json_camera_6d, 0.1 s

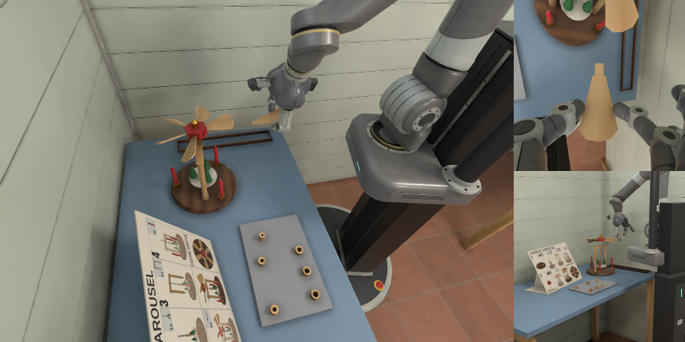R 49 -157 737, -21 35 91, -14 -94 33, 35, tips 0 -31 176, 30 100 173, 0 27 178, -30 106 171. Base. Camera 774, 6 -65 -76
{"arm": {"position": [0.049, -0.157, 0.737], "rotation": [-0.968, 0.056, -0.245, -0.136, -0.935, 0.326], "gripper": 0.035, "thumb": [0.000, -0.031, 0.176], "index": [0.030, 0.100, 0.173], "middle": [0.000, 0.027, 0.178], "ring": [-0.030, 0.106, 0.171]}, "base": [0.000, 0.000, 0.000]}

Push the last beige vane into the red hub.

{"arm": {"position": [0.035, -0.132, 0.720], "rotation": [-0.982, -0.069, -0.177, 0.018, -0.960, 0.278], "gripper": 0.020, "thumb": [0.000, -0.026, 0.175], "index": [0.030, 0.100, 0.173], "middle": [0.000, 0.019, 0.176], "ring": [-0.030, 0.106, 0.172]}, "base": [0.000, 0.000, 0.000]}
